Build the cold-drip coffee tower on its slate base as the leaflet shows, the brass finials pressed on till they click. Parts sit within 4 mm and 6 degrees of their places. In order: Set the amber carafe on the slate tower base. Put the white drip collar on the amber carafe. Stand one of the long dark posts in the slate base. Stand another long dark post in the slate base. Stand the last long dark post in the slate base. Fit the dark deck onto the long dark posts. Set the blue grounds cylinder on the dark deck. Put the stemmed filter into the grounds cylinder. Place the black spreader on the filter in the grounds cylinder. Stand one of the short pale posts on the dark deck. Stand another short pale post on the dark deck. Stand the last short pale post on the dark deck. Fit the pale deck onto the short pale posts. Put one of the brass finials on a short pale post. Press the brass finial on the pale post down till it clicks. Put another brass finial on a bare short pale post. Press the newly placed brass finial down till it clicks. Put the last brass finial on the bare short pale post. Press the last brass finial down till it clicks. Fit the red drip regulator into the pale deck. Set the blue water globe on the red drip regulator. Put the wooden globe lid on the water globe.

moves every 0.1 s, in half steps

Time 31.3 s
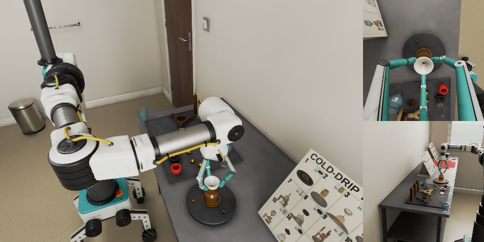C535 R521653374500600499405500531044t500473699i524515699m474515699e441579335

R497506500i480487493m522488493
R496510502
R496512502
R496512502
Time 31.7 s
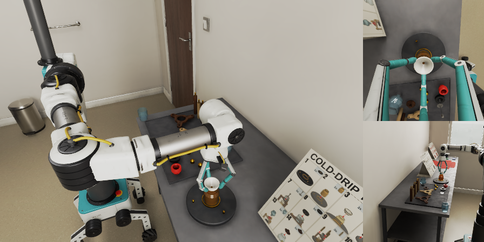C535 R521655374499600500405499531044t500473699i524514699m474515699e441580335

R499512502
R499512502
R499512502
R496510502
